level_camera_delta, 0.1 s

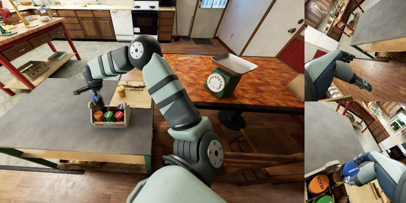R -328 450 444, -9 99 -7, -53 1 85, 42, tips 13 10 105, 20 65 105, 5 66 105, -8 35 47. L -544 358 -79, 0 100 0, 77 0 -64, 81, tips 13 10 103, 18 -89 104, 3 -89 105, -11 -90 102. Base. Head -50 48. Camera 641, 0 74 67, 100 0 0

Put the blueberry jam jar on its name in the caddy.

R500514502500499499485t502527494i498487497m500486496r500500500 L500500500500500500500 B500500500
